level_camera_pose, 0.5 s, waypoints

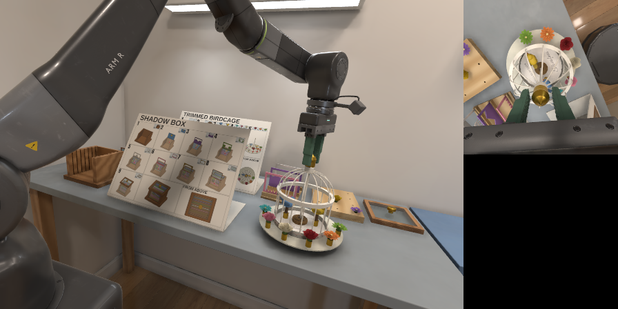R 223 147 586, 0 100 1, -71 1 -70, 35. Base. Camera 1162, 2 25 97, 100 -9 0
R556537397500600501429501430035 B500500500

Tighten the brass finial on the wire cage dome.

R556537397500600501533500405035
